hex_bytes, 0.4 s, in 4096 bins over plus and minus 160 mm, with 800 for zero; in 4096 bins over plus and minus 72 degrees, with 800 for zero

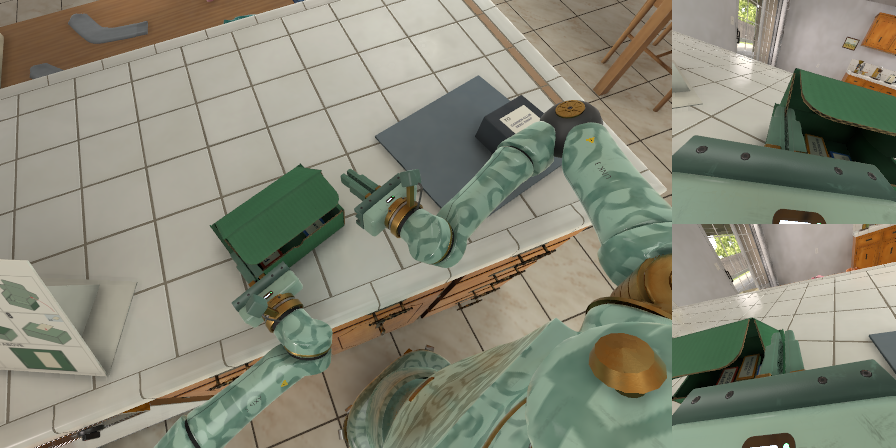R -3 568 362, -67 19 72, 74 6 67, 6. L -210 600 217, -64 7 76, 76 -3 65, 2. Base. Camera 1648, -5 91 42, 100 5 0

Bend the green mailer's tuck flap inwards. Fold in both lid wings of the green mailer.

9C480D9969D55148A0FFF800800800800800800FFF800800800
